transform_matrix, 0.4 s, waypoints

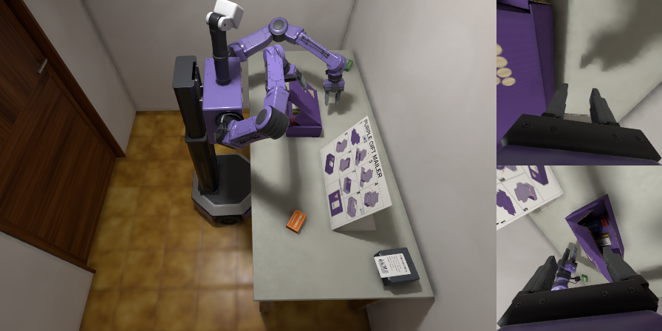R 367 -25 296, 51 6 -86, -81 36 -46, 86. L 600 70 96, 4 -31 -95, 100 -7 7, 42. Base. Camera 122 -993 1193, 2 53 -85, 100 -5 -1
right matrix: -0.279 -0.814 0.509 0.367 -0.931 0.359 0.063 -0.025 -0.234 -0.456 -0.859 0.296; gripper: 0.086
left matrix: 0.084 0.996 0.042 0.600 0.949 -0.067 -0.309 0.070 -0.304 0.066 -0.950 0.096; gripper: 0.042
base: 0.000 0.000 0.000

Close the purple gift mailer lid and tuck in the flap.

right matrix: -0.443 -0.712 0.545 0.363 -0.859 0.510 -0.033 0.028 -0.255 -0.483 -0.838 0.302
left matrix: 0.085 0.995 0.047 0.594 0.948 -0.066 -0.311 0.050 -0.306 0.070 -0.949 0.083
